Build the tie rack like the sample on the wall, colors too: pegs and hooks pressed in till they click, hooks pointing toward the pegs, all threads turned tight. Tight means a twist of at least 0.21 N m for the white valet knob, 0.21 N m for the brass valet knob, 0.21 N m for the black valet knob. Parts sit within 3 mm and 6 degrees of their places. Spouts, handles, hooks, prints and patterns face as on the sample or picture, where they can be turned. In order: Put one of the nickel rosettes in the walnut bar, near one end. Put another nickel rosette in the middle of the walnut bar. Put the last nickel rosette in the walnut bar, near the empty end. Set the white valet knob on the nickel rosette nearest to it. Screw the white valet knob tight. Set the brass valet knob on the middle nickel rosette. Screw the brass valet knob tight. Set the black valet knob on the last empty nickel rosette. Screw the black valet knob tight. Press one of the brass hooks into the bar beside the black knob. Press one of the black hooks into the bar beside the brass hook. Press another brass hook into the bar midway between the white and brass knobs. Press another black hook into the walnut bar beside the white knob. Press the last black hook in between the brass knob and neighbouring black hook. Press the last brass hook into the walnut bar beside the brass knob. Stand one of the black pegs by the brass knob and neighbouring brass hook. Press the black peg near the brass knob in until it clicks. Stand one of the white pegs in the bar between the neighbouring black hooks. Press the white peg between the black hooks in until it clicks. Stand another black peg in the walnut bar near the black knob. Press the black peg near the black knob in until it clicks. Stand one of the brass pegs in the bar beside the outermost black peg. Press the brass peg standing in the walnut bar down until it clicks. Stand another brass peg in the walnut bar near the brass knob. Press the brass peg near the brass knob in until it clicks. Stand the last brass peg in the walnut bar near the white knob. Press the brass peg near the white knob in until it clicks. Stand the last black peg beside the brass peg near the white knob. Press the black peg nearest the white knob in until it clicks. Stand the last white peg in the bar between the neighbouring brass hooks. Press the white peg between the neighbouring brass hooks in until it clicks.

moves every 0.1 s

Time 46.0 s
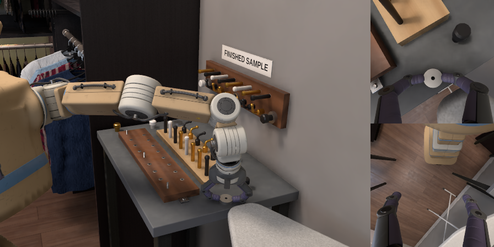C521 R408580382500600500559500581126t500426646i500574647e350516375 L527641472504592539599500490028t500524630i500479630e471569471

hold
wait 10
L497499501495503501500
L497499501490506503500e499491500
L497499501487507503500
L497499500487507502500
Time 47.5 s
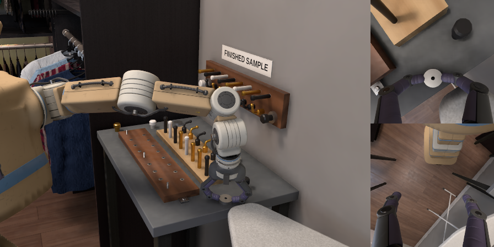C521 R408580382500600500559500581126t500426646i500574647e350516375 L526641472503596526598501483028t500524630i500479630e470565471

L498498501487507502500
L498498501487506503500
L498498501488506503500t500494497i500508497
L498498501487507503500e507495519
L497498501487507503500
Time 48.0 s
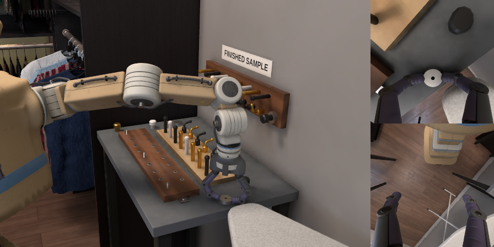C521 R408580382500600500559500581126t500426646i500574647e350516375 L526642472499600502595501470028t500524630i500479630e472562477

L497498500488506502500
L498499500492504501500
hold
hold
hold
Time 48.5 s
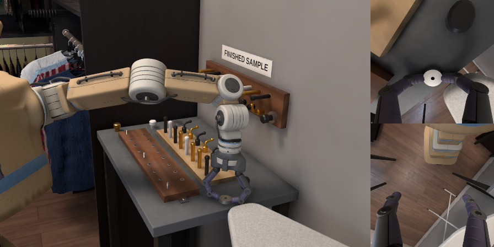C521 R408580382500600500559500581126t500426646i500574647e350516375 L526642471497599490593500464028t500524629i500479630e474562482

L498499500
hold
hold
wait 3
L497499500
hold
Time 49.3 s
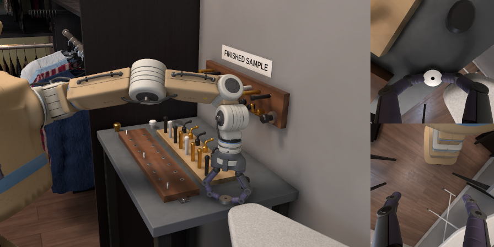C521 R408580382500600500559500581126t500426646i500574647e350516375 L526642471497599490593500464028t500524629i500479630e474562482

L497499500
hold
hold
L497499501499493500500
L497499501498485501500
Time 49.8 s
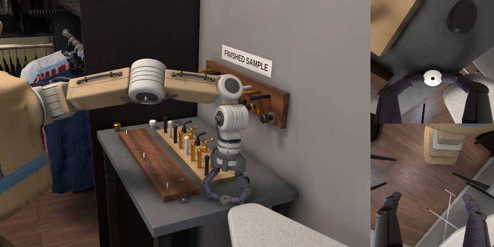C521 R408580382500600500559500581126t500426646i500574647e350516375 L526642472497599490595500468028t500524629i500479630e474561482

L498499500497483501500
L498499500496483500500
L497499500496482500500
L498499500497482500500
L498499500497483500500
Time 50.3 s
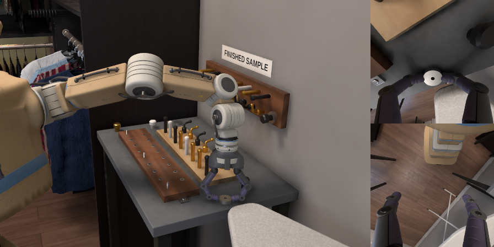C521 R408580382500600500559500581126t500426646i500574647e350516375 L526642471500599483600500501028t500524629i500479630e472558481

L498499500497485500500e497493500
L498499500498490500500
hold
hold
hold
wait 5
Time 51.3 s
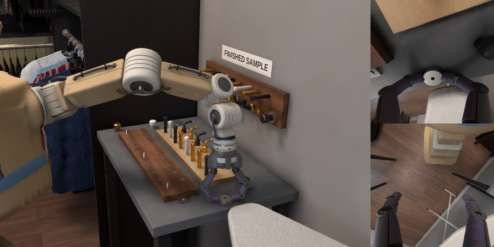C521 R408580382500600500559500581126t500426646i500574647e350516375 L526642471503598480599500516028t500524629i500479630e471555481

L498499499506500501500
L498499499510500502500
L498499499507501501500
hold
hold
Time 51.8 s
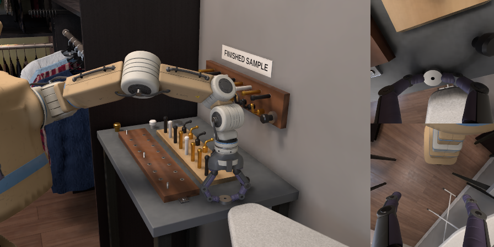C521 R408580382500600500559500581126t500426646i500574647e350516375 L526642471502599490599500516028t500524629i500479630e471556478

L498499500500500500500
hold
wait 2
L498499500500506500500
L498499500500513500500
L499499500500515500500
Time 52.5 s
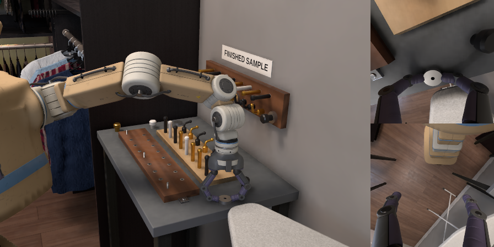C521 R408580382500600500559500581126t500426646i500574647e350516375 L526642471500600490600500507028t500524629i500479630e471557479

L499499500500516500500
L498499501500516500500
L498499501500514500500
L498499500500509500500
hold
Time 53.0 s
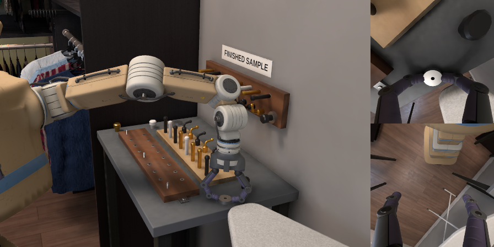C521 R408580382500600500559500581126t500426646i500574647e350516375 L526642472498600491598500481028t500524629i500479630e473560481

hold
hold
hold
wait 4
L498499500500505500500
L498499500500509500500
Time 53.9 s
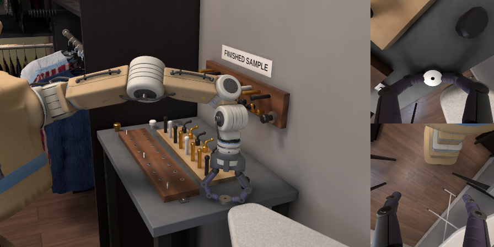C521 R408580382500600500559500581126t500426646i500574647e350516375 L526642472497600491597501476028t500524629i500479630e474560482

L498499500500511500500
L498499500500511499500
L498499500500507499500
hold
hold
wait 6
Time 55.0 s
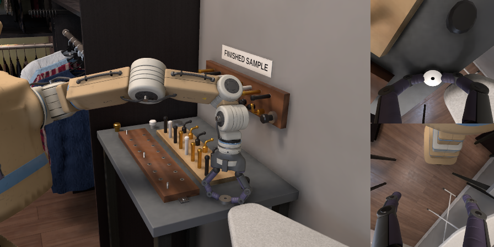C521 R408580382500600500559500581126t500426646i500574647e350516375 L526642472497600491593500464028t500524629i500479630e474561482

L498499500500492500500
L498499500500485500500
L497499499499482500500
L497499500500481500500t500495499
L498499500500481500500
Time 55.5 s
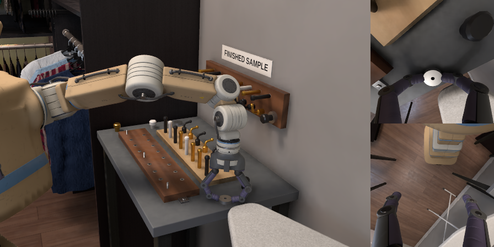C521 R408580382500600500559500581126t500426646i500574647e350516375 L526642472499600490599500489028t500524629i500479630e473559480

L498499500500482500500
L498499500500482500500
L498499500500482500500
L498499500500481500500
L498499500500483500500
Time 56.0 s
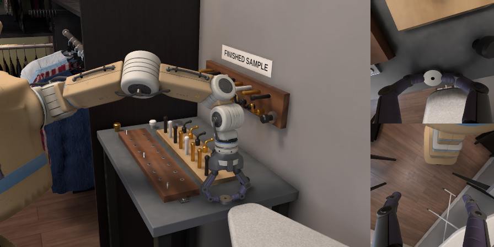C521 R408580382500600500559500581126t500426646i500574647e350516375 L526642472502600490597500523028t500524629i500479630e471556478

L498499500500489500500
hold
hold
hold
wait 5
L498499500505505500500
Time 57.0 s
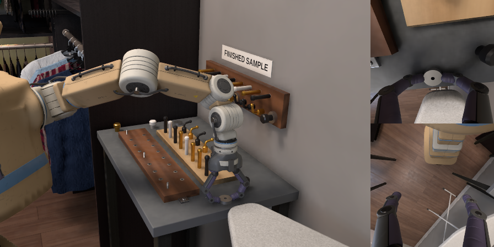C521 R408580382500600500559500581126t500426646i500574647e350516375 L526642471503600491594500533028t500524629i500479630e470555478

L498499500509510501500
L498499500511512501500
L499499500511511501500
L499499500511511501500
L498499500511512501500
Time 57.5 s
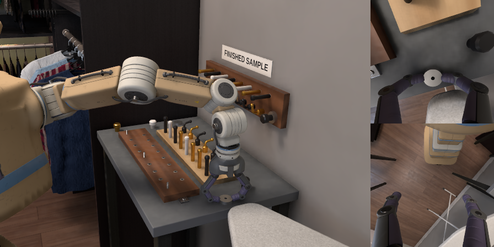C521 R408580382500600500559500581126t500426646i500574647e350516375 L526642472501600510599497513028t500524630i500479630e470559474

L498499500511512501500
L498499500511511501500
L498499500511511500500
L497500500511512500500
L497500500511512501500
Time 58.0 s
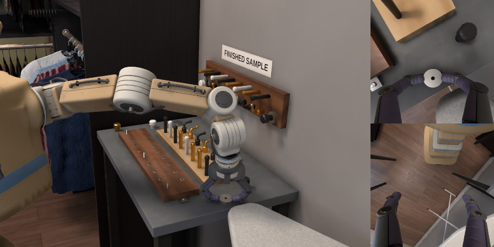C521 R408580382500600500559500581126t500426646i500574647e350516375 L527642472505596529600498491028t500524630i500479630e468564468

L497500500511511501500
L498500500507506501500
hold
hold
hold
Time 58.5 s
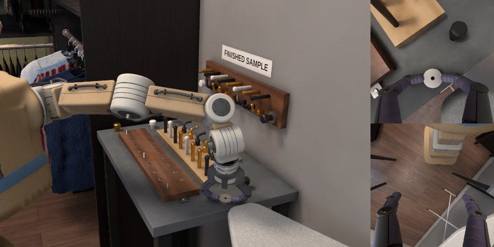C521 R408580382500600500559500581126t500426646i500574647e350516375 L527641473507592538598500481028t500524629i500479630e467566466

hold
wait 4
L497500501505505498500
L497500501511510497500
L497500500513512497500
L498501500512511497500
